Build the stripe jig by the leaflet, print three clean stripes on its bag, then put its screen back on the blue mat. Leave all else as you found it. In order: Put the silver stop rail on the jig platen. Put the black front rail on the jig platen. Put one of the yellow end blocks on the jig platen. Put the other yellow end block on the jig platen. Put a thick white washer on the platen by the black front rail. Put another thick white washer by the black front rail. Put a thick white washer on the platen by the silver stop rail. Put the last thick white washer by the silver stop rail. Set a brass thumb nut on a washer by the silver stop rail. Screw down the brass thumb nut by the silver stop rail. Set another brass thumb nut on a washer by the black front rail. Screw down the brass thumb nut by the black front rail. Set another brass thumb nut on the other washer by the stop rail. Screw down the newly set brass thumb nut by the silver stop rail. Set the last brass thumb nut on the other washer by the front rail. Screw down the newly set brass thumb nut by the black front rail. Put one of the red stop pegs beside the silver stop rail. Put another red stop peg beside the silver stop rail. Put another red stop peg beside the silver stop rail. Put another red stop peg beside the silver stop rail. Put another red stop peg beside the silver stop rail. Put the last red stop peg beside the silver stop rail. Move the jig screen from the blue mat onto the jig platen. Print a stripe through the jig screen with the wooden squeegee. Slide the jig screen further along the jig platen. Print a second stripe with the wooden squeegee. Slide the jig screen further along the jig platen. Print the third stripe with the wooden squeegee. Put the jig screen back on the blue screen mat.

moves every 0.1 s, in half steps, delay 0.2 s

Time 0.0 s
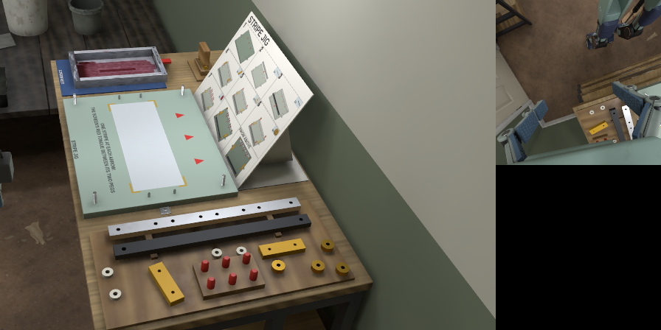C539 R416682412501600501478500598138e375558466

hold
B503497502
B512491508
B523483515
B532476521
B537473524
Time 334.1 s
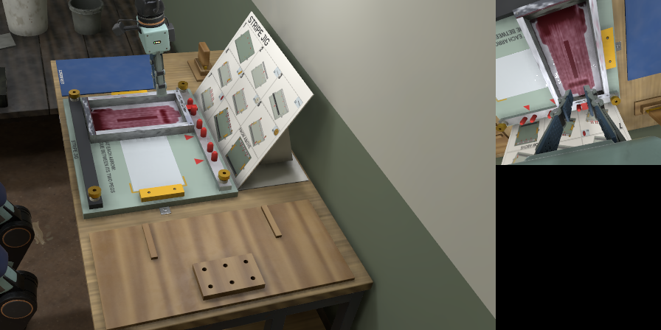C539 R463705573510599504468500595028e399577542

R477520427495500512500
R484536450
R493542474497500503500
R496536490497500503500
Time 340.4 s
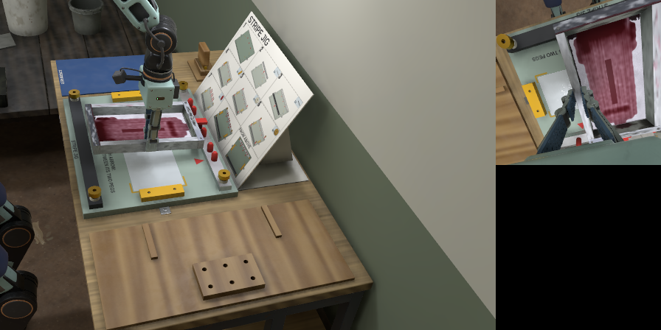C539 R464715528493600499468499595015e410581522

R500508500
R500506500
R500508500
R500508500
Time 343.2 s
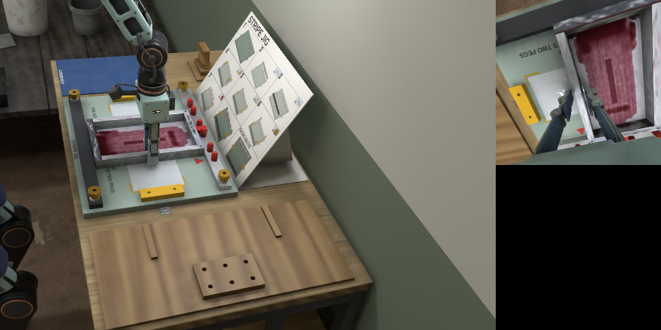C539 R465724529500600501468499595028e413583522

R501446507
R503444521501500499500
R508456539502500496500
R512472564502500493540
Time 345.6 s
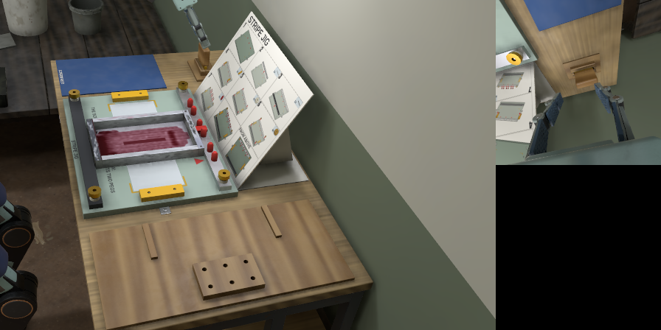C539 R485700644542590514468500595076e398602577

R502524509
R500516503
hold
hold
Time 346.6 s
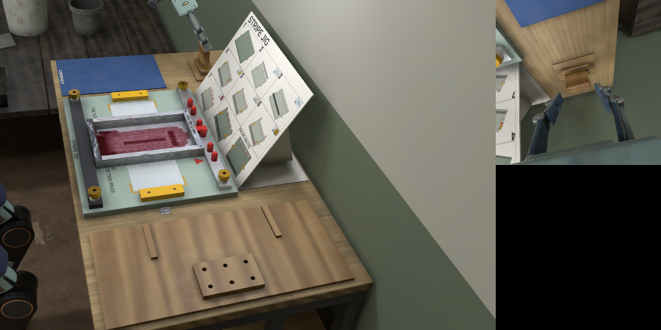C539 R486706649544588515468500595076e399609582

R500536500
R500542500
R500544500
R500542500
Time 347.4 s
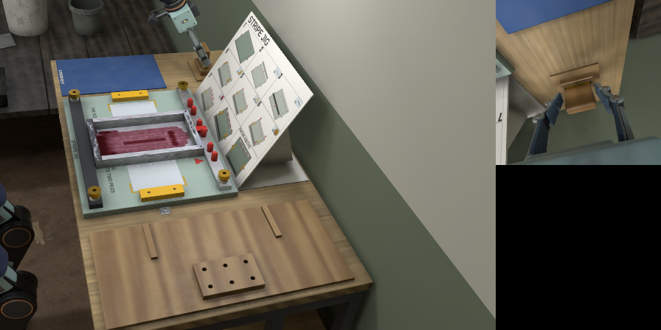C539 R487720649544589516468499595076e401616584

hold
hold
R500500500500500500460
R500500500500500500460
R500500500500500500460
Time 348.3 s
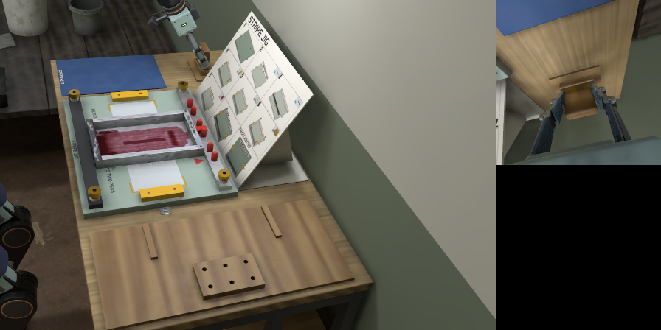C539 R487722649544589516468499595059e401618585

R500500500500500500490
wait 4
R500488500
R500472500
R499448496500502500500
R496434487501510501500
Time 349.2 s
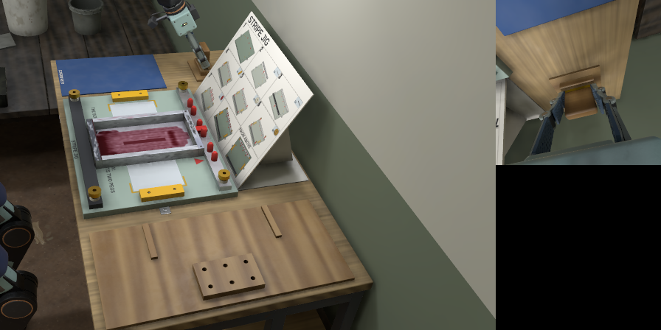C539 R487721649544589516468499595059e401617584

R486438469498524504500
R477456451498540507500
R467478427498560510500
R457492404499576511500
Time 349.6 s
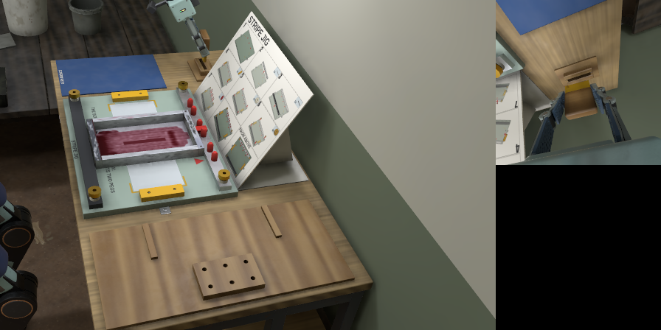C539 R485709646544589512476499597059e398609582

R451498391501586513500
R450498387502590514500
R447498384505594514500
R446498382506596513500
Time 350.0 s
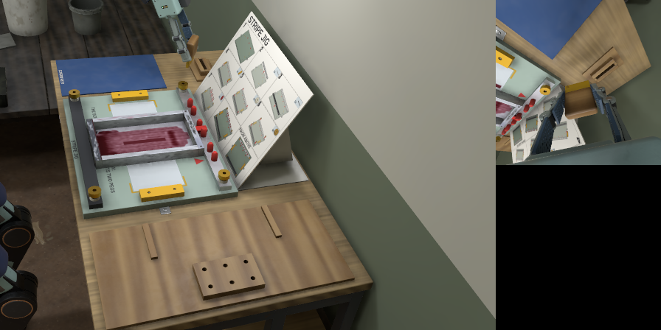C539 R476706627537593491529498596059e390603583

R445498385509594510500
R445500385512594511500
R445500385514594506500
R447498384514594504500
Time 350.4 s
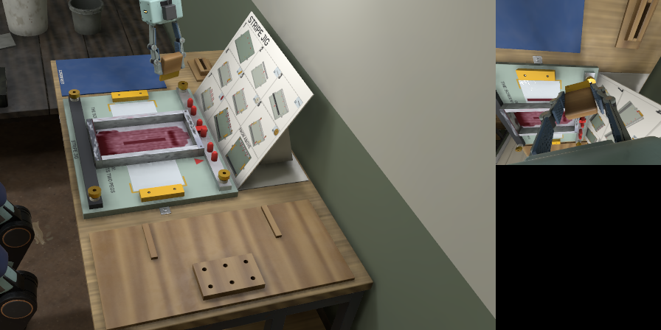C539 R465705602516596478584499554059e387596580

R447498389513590502500
R447498389514592501500
R447498387513592496500
R448498388512590495500
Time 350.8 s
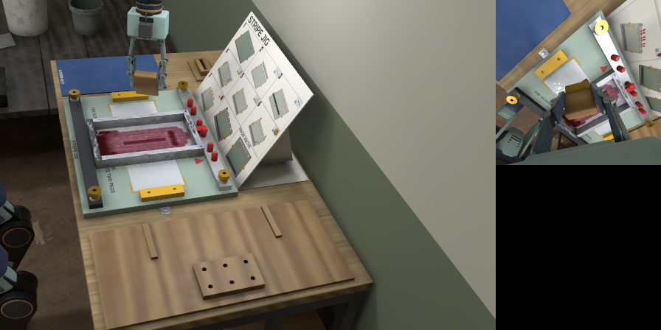C539 R453705577499599485599499487059e385585570

R450498397510586493500
R456500403508580491500
R461514417505568490500
R469530439503550495500
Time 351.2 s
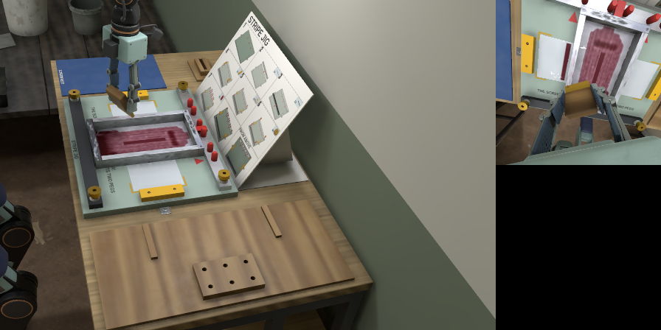C539 R442705554496600498568501427059e381575558

R484544464500530497500
R493548480499516499500
R496540490
R497526497500502500500
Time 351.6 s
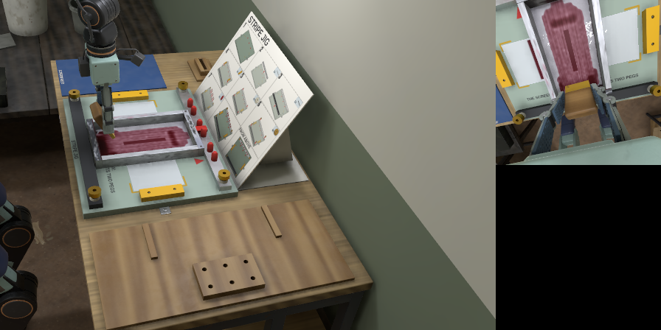C539 R436711540501600502534501406059e382572553

R499512501
hold
R500500500
hold
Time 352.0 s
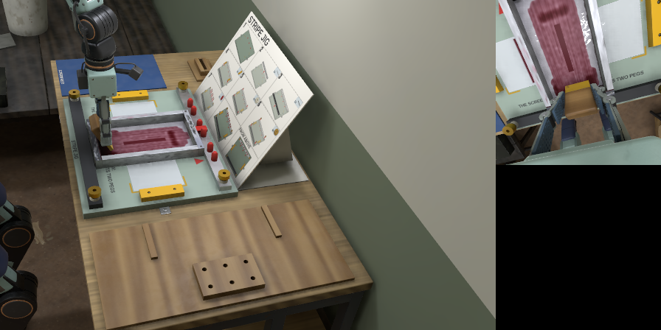C539 R435717538502600501530501405059e387575554

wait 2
R503504506501498499500
R504510507502498496500
R503510506502498496500
R500508503
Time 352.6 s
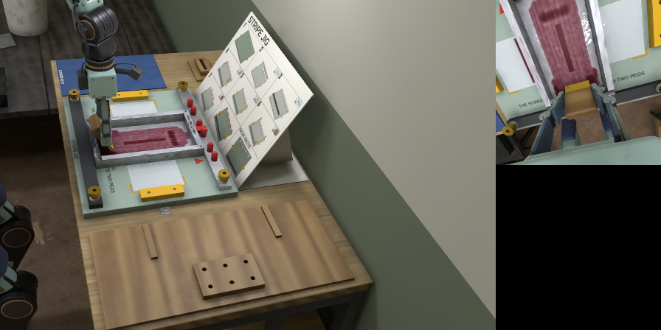C539 R435718539502600502531501405059e388575554

hold
hold
hold
R503504500
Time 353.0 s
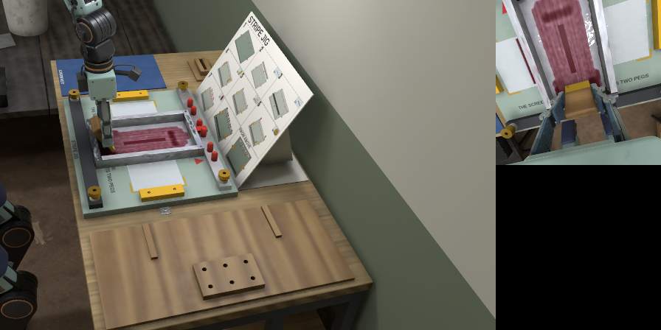C539 R436719540504600503532501405059e388576553

R507504502
R511506503
R518506505
R526506509
R531504510
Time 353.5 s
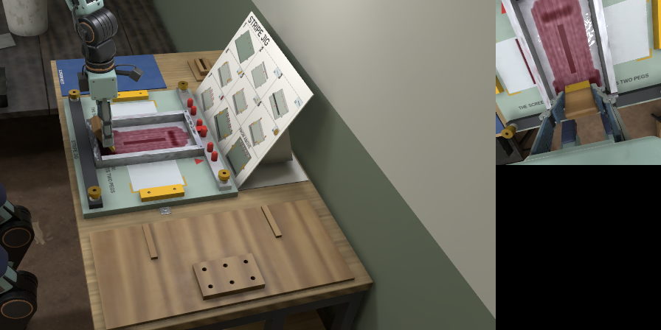C539 R436719540503600502532501405059e389576554

R535504512
R535504512
R535506512
R535506512
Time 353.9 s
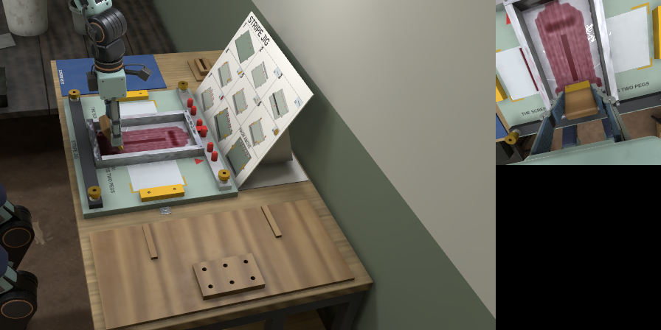C539 R442719542503600503532501405059e391578556

R536506513
R536506513
R535506512
R538506512
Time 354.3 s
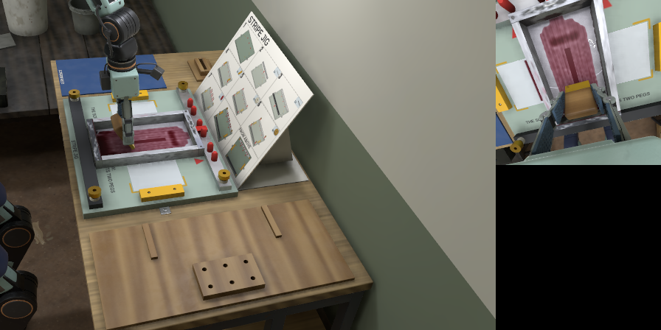C539 R448719544503600502532501405059e394581559

R538506512
R536506513
R535506512
R535506512
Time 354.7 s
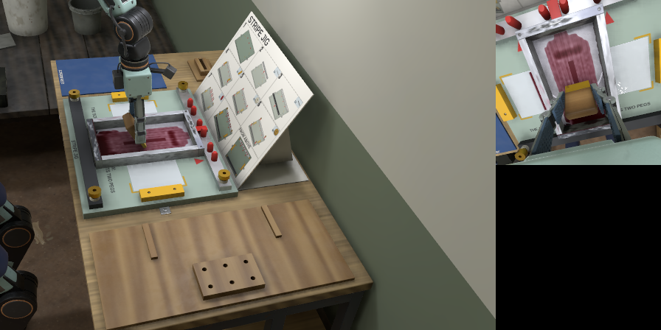C539 R455719546503600502532501405059e397585561

R535506512
R536506513
R536506513
R535506512
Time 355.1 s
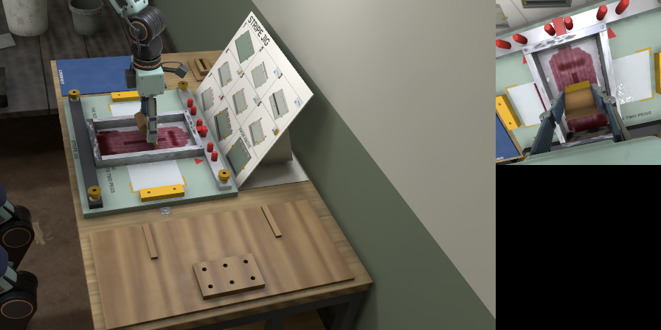C539 R462719549503600502532501405059e399588562

R535506512
R533506510
R528506510
R521506508
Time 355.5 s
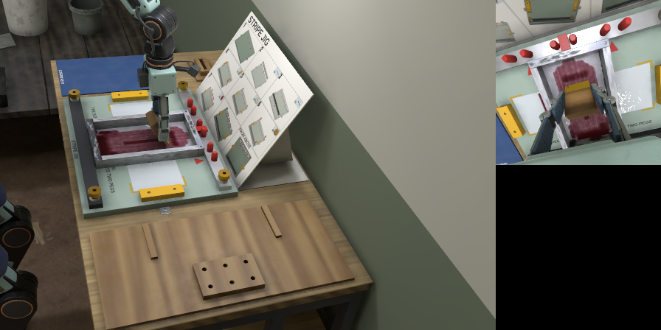C539 R469719551503600503532501405059e403592564

R512506505
hold
hold
R503490500
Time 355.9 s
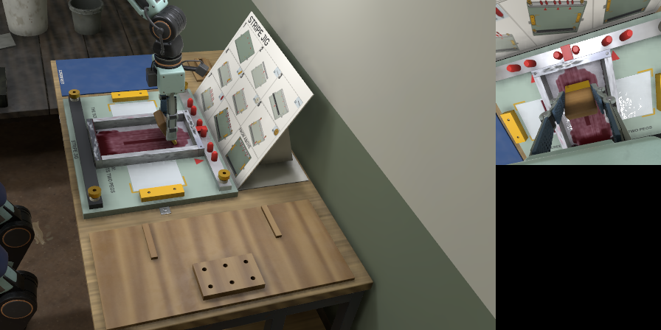C539 R473719553503600503532501405059e404594564

R504476502
R501454504500496500500
R502438514499488501500
R505444533497470505500
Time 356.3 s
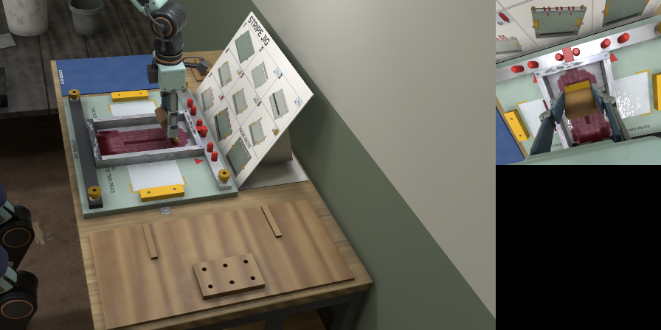C539 R473716553504600503533502406059e403593564

R508464554495450510500
R510486577491428511500
R512496591491414511500
R513502601488406511500
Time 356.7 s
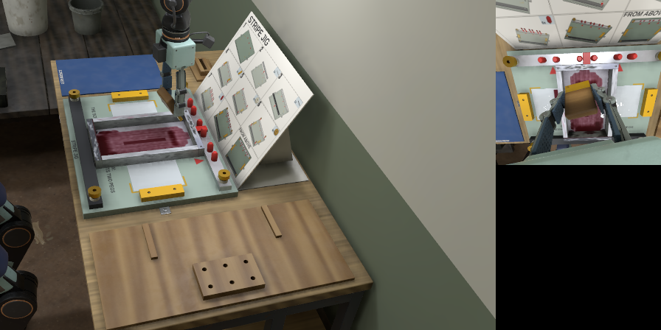C539 R475705562499600500558501419059e400590564

R516502601487402506500
R516502601487404504500
R514500603486404502500
R514502603485404498500
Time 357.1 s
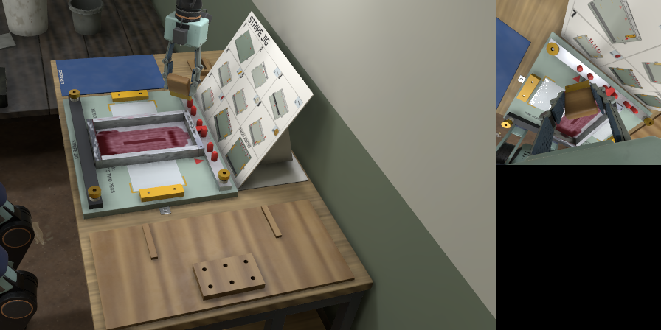C539 R477705583496599488598501478059e403599571

R516502604485404495500
R517500606488402492500
R516500601489404491500
R516500604491402487500
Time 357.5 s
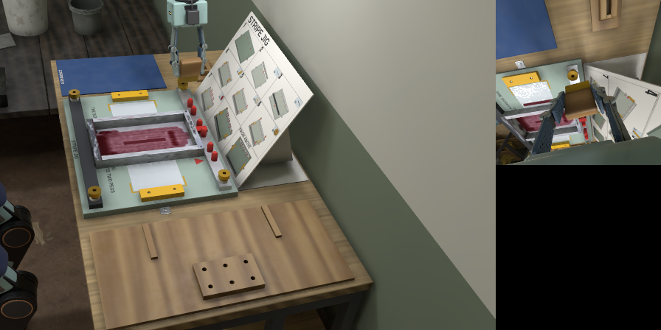C539 R480706606511597478587501549059e402608579

R515500607492402485500
R514500603495404486500
R514502603498406486500
R512506588502418487500
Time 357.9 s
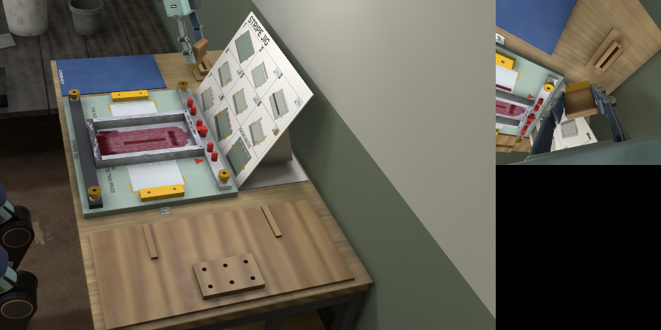C539 R484706629534593488531501595059e397611584

R510514571503432489500
R507528547505454493500
R504540526503474497500
R502540509
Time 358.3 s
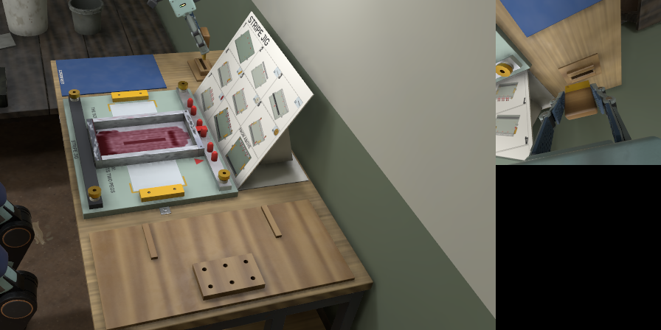C539 R486708647543590511474501597059e398610583

R499530501
R499514499
hold
R500500497500500500500
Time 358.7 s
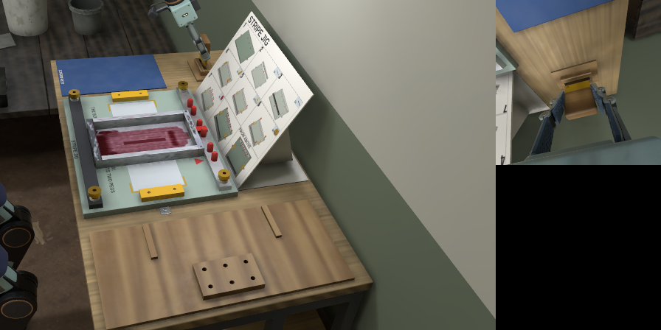C539 R486715649543589515468500595059e400614584

hold
hold
R500500500
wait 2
R501502501
R503504503
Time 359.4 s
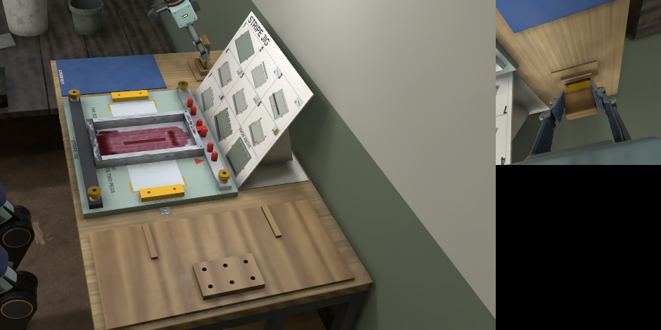C539 R486715649543589515468500595059e400614584

R500506503
R500506503
R500506500
R500506500
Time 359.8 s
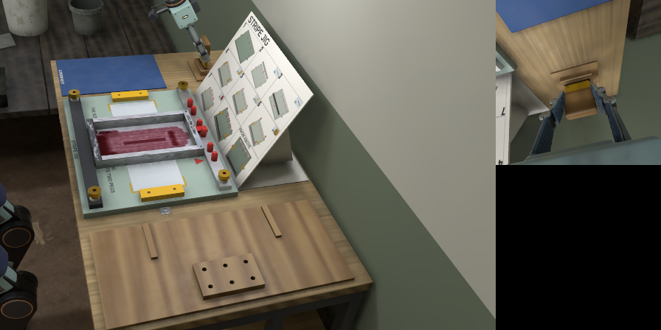C539 R487716649543589515468500595059e400615584

R500504500
R500504500
R500506500
R500508500
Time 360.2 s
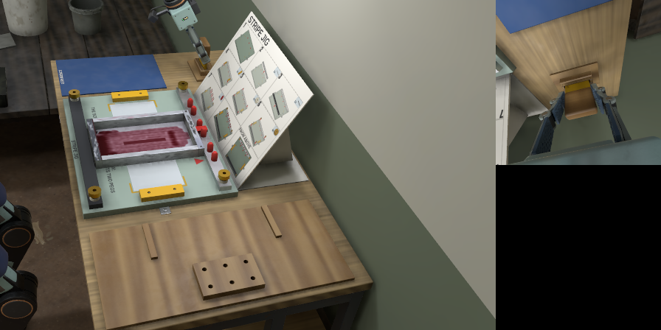C539 R487718649543589515468500595059e401616584

R500510500
R500510500
R500510500
R500510500
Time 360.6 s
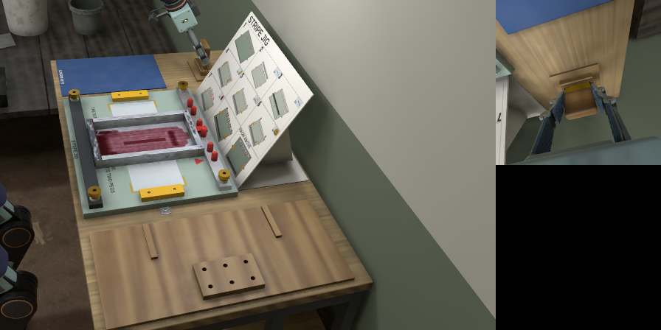C539 R487720649543589515468500595059e401617585

R500510500
R500506500
R500504500
hold
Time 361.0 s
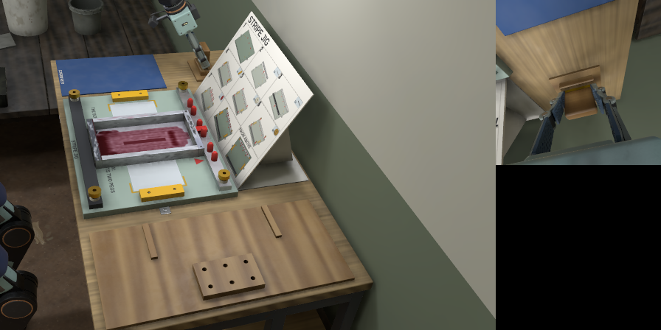C539 R487722649543589515468500595059e401618585

hold
R500502500500500500517
hold
hold
R500500500
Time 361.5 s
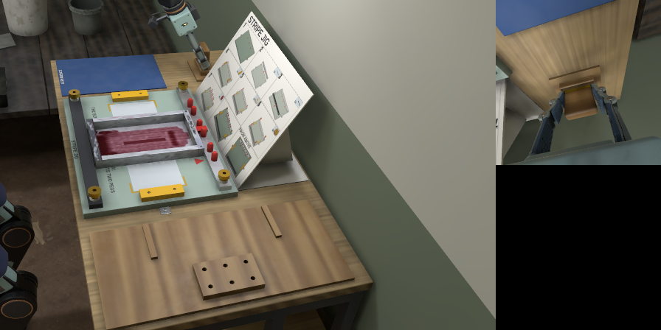C539 R487722649543589515468499595066e401618585

R500494500
R500482500
R500458500
R500434500
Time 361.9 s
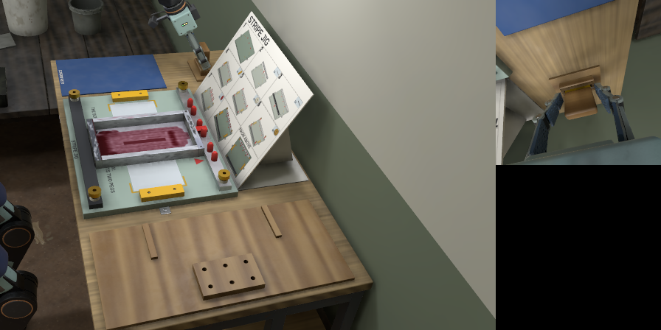C539 R487721649543589515468500595076e401618585

R496426493
R493434480498500504500
R484454461498500507460
R475476436497500511460
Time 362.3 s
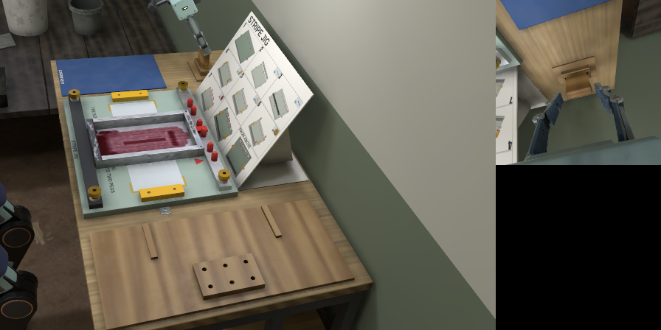C539 R486708648543589515467499595076e399611582

R465494416495500512460
R459502400493500517462
R454506388492500518500
R454506386493500519500
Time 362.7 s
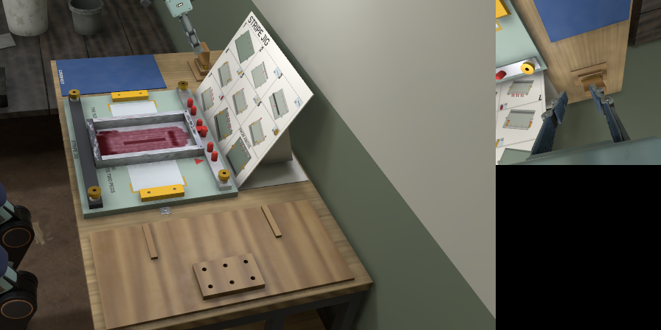C539 R480703633536593513467499595046e398598574

R452506387493500519500
R453506384493502519500
R452506387492500518500
R451508385490500519500
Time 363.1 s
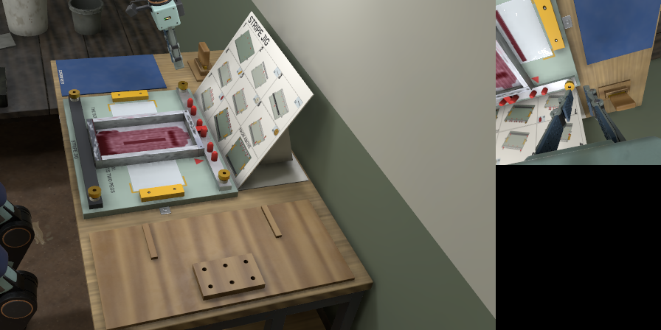C539 R470704608523597509467499595028e397586561

R453508384492500521500
R454506386493500519500
R458510396493500517500
R463516417494500514500
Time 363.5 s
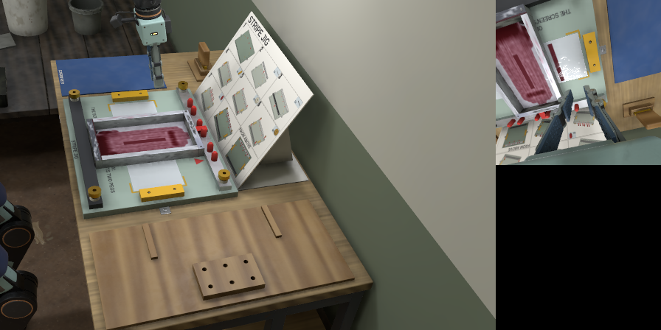C539 R459706583510599504467499595028e397578549

R474526438495500512500
R485538460497500508500
R493542480
R497534494
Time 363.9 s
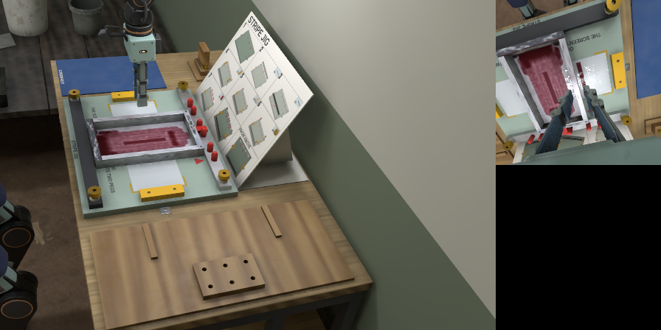C539 R452710567501600501467499595028e397575541

R499520499
R500508500
hold
hold
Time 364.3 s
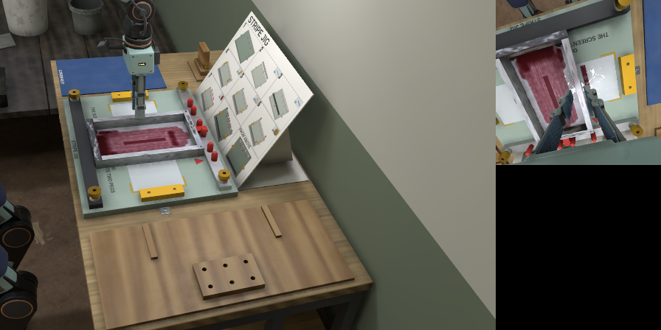C539 R452716565500600500467500595028e401578541

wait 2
R500502500
R501508501
R503510503499502501500
R503512503
R501510501500500500500
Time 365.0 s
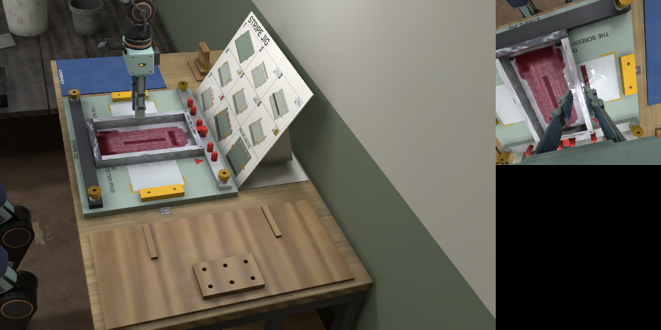C539 R452717565500600500467500595028e402579542

R500510500
R500510500
R500512500
R500512500
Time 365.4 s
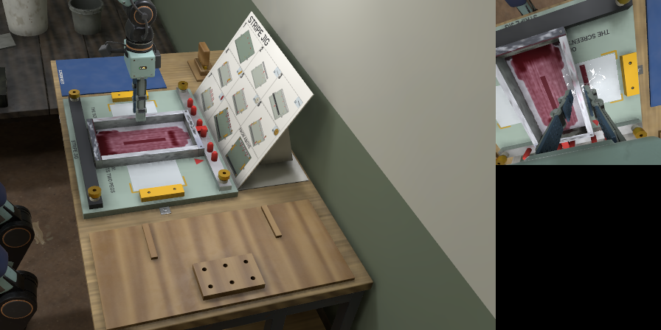C539 R452719565500600500468500595028e403580543

R500510500
R500510500
R500510500
R500510500
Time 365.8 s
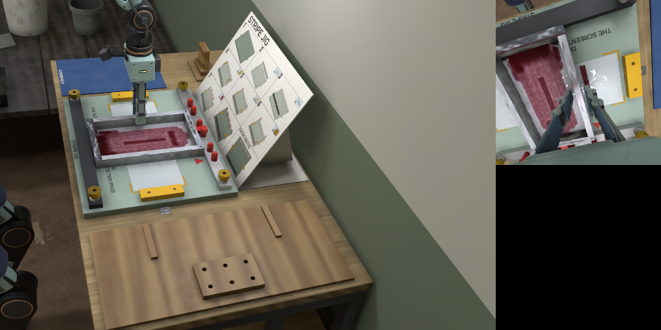C539 R452722565499600500468500595028e405582544

R500508500
R500504500
R500502500
R500500500500500500472
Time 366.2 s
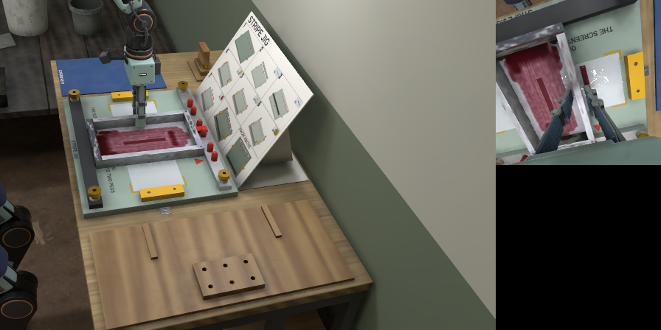C539 R452724565500600500468500595028e406583544

R500500500
hold
hold
hold
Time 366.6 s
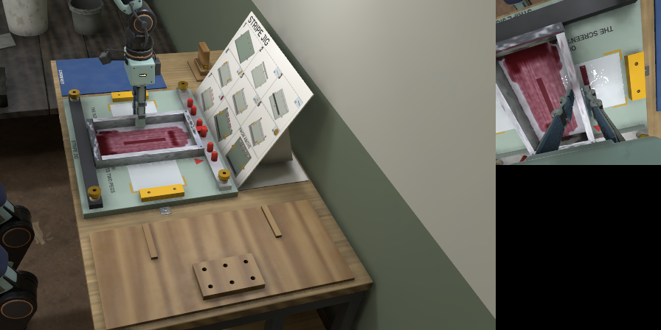C539 R452724565500600500468500595019e406583544

hold
hold
hold
R500490500
R500476500
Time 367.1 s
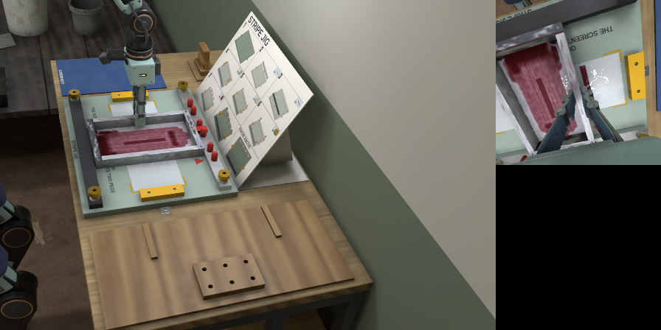C539 R452724566500600500468500595015e406583544

R500456497e472478496
R502446496
R505452482499500501500
R513466464497500503500
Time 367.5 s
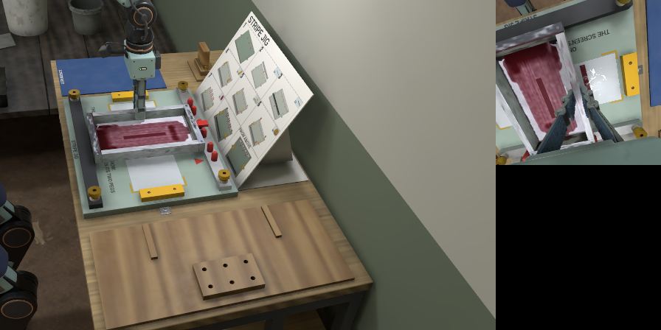C539 R452718565499600501468499595015e403580543

R520478442498500504500
R521486427497500505500
R521488422497500505500
R521492430496500504500
